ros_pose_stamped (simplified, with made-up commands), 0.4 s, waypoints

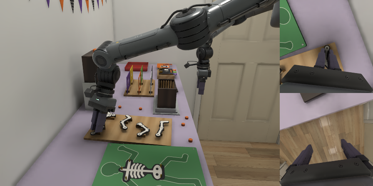R 391 27 23, 0 1 -100, 57 -82 -1, 94. L 431 698 39, -5 38 -93, 99 14 0, 15. Base. Camera -149 1039 441, 66 -65 -37, -70 -71 -1
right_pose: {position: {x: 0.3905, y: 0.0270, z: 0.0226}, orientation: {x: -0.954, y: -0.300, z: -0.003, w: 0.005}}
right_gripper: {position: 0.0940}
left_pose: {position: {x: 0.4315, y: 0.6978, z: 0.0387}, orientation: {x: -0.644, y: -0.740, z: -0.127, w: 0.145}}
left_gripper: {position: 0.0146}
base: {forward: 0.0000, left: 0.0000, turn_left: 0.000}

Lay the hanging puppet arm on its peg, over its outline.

right_pose: {position: {x: 0.3901, y: 0.0268, z: 0.0228}, orientation: {x: -0.954, y: -0.300, z: -0.003, w: 0.005}}
left_pose: {position: {x: 0.4249, y: 0.7008, z: 0.0581}, orientation: {x: -0.664, y: -0.723, z: -0.131, w: 0.142}}
left_gripper: {position: 0.0004}
